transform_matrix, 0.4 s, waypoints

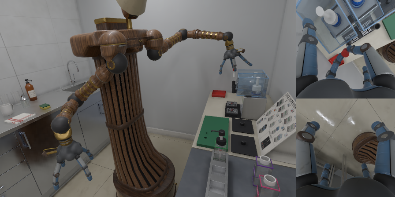R 3 -615 58, 0 0 -100, 0 100 0, 195, tips 0 -110 179, 109 0 179, 0 109 179, -109 0 179. L 664 604 362, 26 5 -96, 22 -98 1, 20, tips 0 19 178, 124 0 174, 1 -20 177, -116 0 176. Base. Camera 726 -983 695, -49 80 -36, 87 49 -9
right matrix: -1.000 0.000 -0.002 0.003 0.000 1.000 0.000 -0.615 0.002 0.000 -1.000 0.058; gripper: 0.195; thumb: 0.000 -0.110 0.179; index: 0.109 0.000 0.179; middle: 0.000 0.109 0.179; ring: -0.109 0.000 0.179
left matrix: 0.940 0.218 0.264 0.664 0.211 -0.976 0.054 0.604 0.269 0.005 -0.963 0.362; gripper: 0.020; thumb: 0.000 0.019 0.178; index: 0.124 0.000 0.174; middle: 0.001 -0.020 0.177; ring: -0.116 0.000 0.176
base: 0.000 0.000 0.000

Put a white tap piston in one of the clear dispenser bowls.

right matrix: -1.000 0.000 -0.003 0.003 0.000 1.000 0.001 -0.616 0.003 0.001 -1.000 0.057
left matrix: 0.932 0.245 0.265 0.666 0.236 -0.969 0.068 0.608 0.274 -0.001 -0.962 0.332; gripper: 0.005; thumb: 0.000 0.005 0.169; index: 0.130 0.000 0.171; middle: 0.001 0.000 0.166
